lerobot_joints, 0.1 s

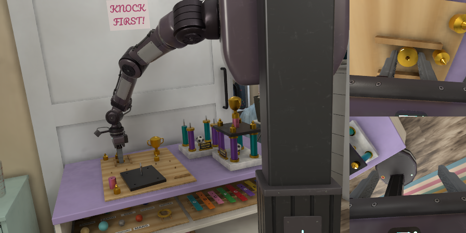R joints 120 46 -113 121 -79 18 163, 407 -176 335, 0 0 -100, 0 -100 0, 110. L joints 65 51 -124 30 -42 33 24, 440 625 21, 0 0 -100, 90 43 0, 36. Torso joints 816. Base. Camera -740 181 459, 97 14 -21, 12 -99 -9
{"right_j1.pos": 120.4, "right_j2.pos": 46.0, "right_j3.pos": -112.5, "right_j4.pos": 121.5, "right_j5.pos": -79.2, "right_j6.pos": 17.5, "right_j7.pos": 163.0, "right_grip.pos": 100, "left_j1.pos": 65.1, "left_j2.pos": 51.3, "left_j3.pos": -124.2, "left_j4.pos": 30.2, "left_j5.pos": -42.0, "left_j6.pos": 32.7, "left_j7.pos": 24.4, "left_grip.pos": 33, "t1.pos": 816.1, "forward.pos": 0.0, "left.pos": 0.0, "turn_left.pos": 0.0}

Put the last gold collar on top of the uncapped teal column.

{"right_j1.pos": 120.4, "right_j2.pos": 46.1, "right_j3.pos": -112.5, "right_j4.pos": 121.6, "right_j5.pos": -79.2, "right_j6.pos": 17.5, "right_j7.pos": 163.1, "right_grip.pos": 100, "left_j1.pos": 70.4, "left_j2.pos": 55.8, "left_j3.pos": -123.3, "left_j4.pos": 37.7, "left_j5.pos": -46.0, "left_j6.pos": 28.4, "left_j7.pos": 22.5, "left_grip.pos": 26, "t1.pos": 816.1, "forward.pos": 0.0, "left.pos": 0.0, "turn_left.pos": 0.0}
